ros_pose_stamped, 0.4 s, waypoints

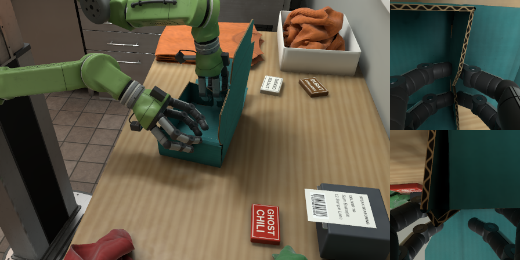R 525 -107 76, 87 -2 -50, 3 100 0, 40, tips 19 -22 147, 18 34 147, -18 23 147, -18 -22 147. L 519 114 43, 15 13 -98, 1 99 14, 0, tips 18 3 146, 18 -9 141, -18 -7 139, -18 7 140. Base. Camera 709 -727 613, -22 75 -63, 96 28 0
right_pose: {position: {x: 0.5250, y: -0.1075, z: 0.0758}, orientation: {x: 0.013, y: 0.865, z: -0.006, w: 0.502}}
right_gripper: {position: 0.0405}
right_thumb: {thumb_x: 0.0185, thumb_y: -0.0224, thumb_z: 0.1466}
right_index: {index_x: 0.0184, index_y: 0.0341, index_z: 0.1466}
right_middle: {middle_x: -0.0184, middle_y: 0.0231, middle_z: 0.1468}
right_ring: {ring_x: -0.0184, ring_y: -0.0223, ring_z: 0.1469}
left_pose: {position: {x: 0.5194, y: 0.1142, z: 0.0427}, orientation: {x: 0.011, y: 0.995, z: 0.069, w: 0.072}}
left_gripper: {position: 0.0000}
left_thumb: {thumb_x: 0.0177, thumb_y: 0.0034, thumb_z: 0.1456}
left_index: {index_x: 0.0184, index_y: -0.0094, index_z: 0.1412}
left_middle: {middle_x: -0.0184, middle_y: -0.0067, middle_z: 0.1394}
left_ring: {ring_x: -0.0184, ring_y: 0.0071, ring_z: 0.1405}
base: {forward: 0.0000, left: 0.0000, turn_left: 0.000}

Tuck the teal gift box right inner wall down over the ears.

right_pose: {position: {x: 0.5243, y: -0.1086, z: 0.0764}, orientation: {x: 0.022, y: 0.865, z: 0.004, w: 0.502}}
right_gripper: {position: 0.0326}
right_thumb: {thumb_x: 0.0185, thumb_y: -0.0144, thumb_z: 0.1466}
right_index: {index_x: 0.0184, index_y: 0.0335, index_z: 0.1466}
right_middle: {middle_x: -0.0184, middle_y: 0.0142, middle_z: 0.1468}
right_ring: {ring_x: -0.0184, ring_y: -0.0128, ring_z: 0.1469}
left_pose: {position: {x: 0.5194, y: 0.1140, z: 0.0408}, orientation: {x: 0.012, y: 0.995, z: 0.068, w: 0.071}}
left_thumb: {thumb_x: 0.0175, thumb_y: -0.0112, thumb_z: 0.1376}
left_index: {index_x: 0.0184, index_y: 0.0034, index_z: 0.1357}
left_middle: {middle_x: -0.0184, middle_y: 0.0044, middle_z: 0.1339}
left_ring: {ring_x: -0.0184, ring_y: -0.0055, ring_z: 0.1339}
base: {forward: 0.0001, left: 0.0001, turn_left: 0.000}
